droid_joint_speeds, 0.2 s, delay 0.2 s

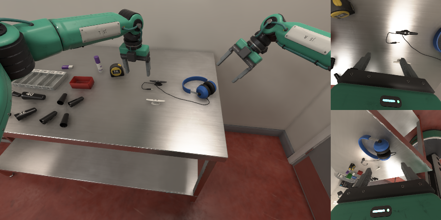R joints 92 42 -94 67 -53 79 -113, 715 -250 1001, -7 58 -81, -74 -57 -34, 88. L joints 99 19 -106 62 -77 82 -151, 748 133 974, 1 0 -100, -21 -98 0, 88. Torso joints 613. Camera 135 0 1402, 67 1 -74, 1 -100 0

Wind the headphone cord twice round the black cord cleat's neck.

[0.00, 0.02, 0.00, 0.03, 0.00, -0.01, 0.01, 0.20, 0.01, 0.01, 0.00, 0.02, 0.00, 0.00, 0.01, 0.20, 0.000]
